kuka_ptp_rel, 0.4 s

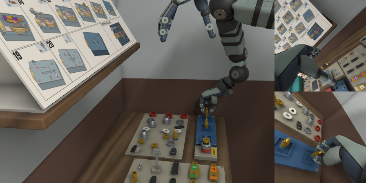R joints 107 15 -42 124 -45 51 -9, 366 -431 850, 9 2 -100, 85 -52 6, 6, tips 12 29 104, 21 49 106, 5 48 105, -8 36 47. L joints 164 1 45 99 42 -30 6, 487 20 1233, 0 0 -100, -100 0 0, 81, tips 13 10 103, 18 -89 104, 3 -89 105, -11 -90 102. Torso joints 775. Base. Camera 537 585 1320, 10 -93 -34, -99 -9 -6

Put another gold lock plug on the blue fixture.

R: PTP_REL {A1 -1.43, A2 0.54, A3 1.04, A4 -1.10, A5 0.69, A6 0.77, A7 0.57}
R: GRIP(0.0)
L: PTP_REL {A1 0.06, A2 -0.02, A3 0.06, A4 0.04, A5 0.03, A6 -0.02, A7 0.05}
